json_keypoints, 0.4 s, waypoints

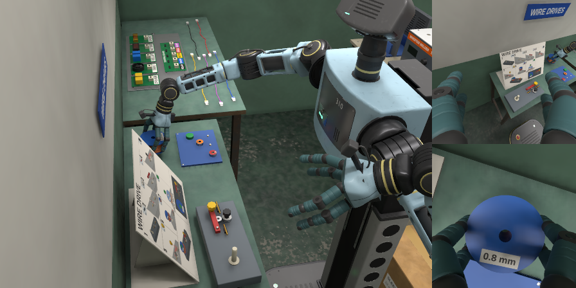R 597 -428 74, 34 10 -94, 32 -95 1, 85, tips 20 -48 131, 19 53 132, -19 51 132, -19 -49 132. L 329 329 511, 74 -44 -51, -45 -89 10, 112, tips 19 66 131, 19 -66 131, -19 -66 131, -19 66 131. Base. Camera 596 837 1056, -15 -77 -62, -98 18 1
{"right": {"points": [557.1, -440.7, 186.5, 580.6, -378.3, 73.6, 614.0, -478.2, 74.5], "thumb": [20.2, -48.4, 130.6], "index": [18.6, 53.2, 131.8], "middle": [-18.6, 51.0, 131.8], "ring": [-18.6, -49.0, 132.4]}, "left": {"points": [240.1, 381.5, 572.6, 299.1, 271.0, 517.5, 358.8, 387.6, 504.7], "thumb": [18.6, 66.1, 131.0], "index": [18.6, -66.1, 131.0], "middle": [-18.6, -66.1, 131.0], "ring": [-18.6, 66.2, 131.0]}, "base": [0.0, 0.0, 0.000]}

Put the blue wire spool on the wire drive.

{"right": {"points": [489.0, -313.5, 258.4, 515.0, -257.9, 145.9, 543.7, -343.3, 146.4], "thumb": [18.9, 0.2, 119.3], "index": [18.6, -21.8, 103.8], "middle": [-18.6, -21.5, 102.6], "ring": [-18.6, 22.2, 102.6]}, "left": {"points": [239.0, 382.5, 572.2, 298.0, 271.9, 517.3, 357.8, 388.6, 504.5]}, "base": [0.0, -0.1, 0.000]}
